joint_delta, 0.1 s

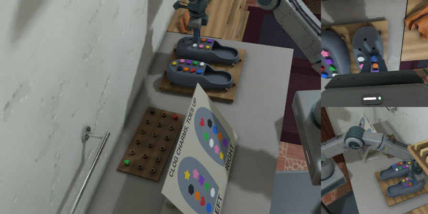R joints 50 55 8 65 -7 60 -25, 515 -472 107, 1 0 -100, -29 -96 0, 19. Torso joints 592. Base. Camera 564 863 1272, 7 -63 -77, -100 -1 -8

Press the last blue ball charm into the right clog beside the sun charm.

R499517498498499486500490
